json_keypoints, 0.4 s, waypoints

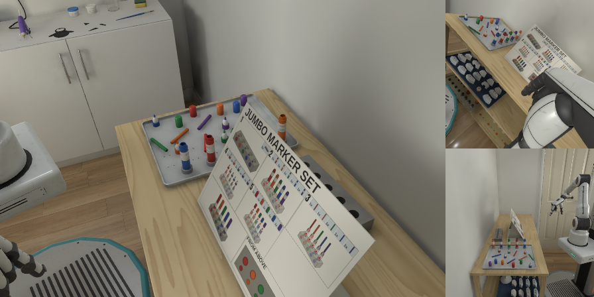R -6 -462 236, 0 0 -100, 100 0 0, 97, tips 21 -16 175, 22 143 178, 9 61 106, -14 57 94, -31 56 86. Base. Camera 130 -900 715, 44 63 -64, 79 -61 -6
{"arm": {"points": [-6.2, -462.0, 356.0, -64.3, -461.7, 235.9, 52.4, -461.8, 236.1], "thumb": [21.5, -15.6, 175.2], "index": [21.8, 143.4, 177.9], "middle": [8.6, 61.5, 106.1], "ring": [-13.9, 56.7, 94.3], "little": [-30.8, 55.6, 85.6]}, "base": [0.0, 0.0, 0.000]}

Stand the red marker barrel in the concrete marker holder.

{"arm": {"points": [63.8, -432.7, 360.7, 19.5, -432.5, 240.6, 108.4, -432.5, 240.7], "thumb": [21.6, 5.3, 176.4], "index": [21.9, 123.8, 177.8], "middle": [8.6, 61.3, 105.7], "ring": [-13.8, 56.6, 94.2], "little": [-29.9, 55.8, 84.2]}}
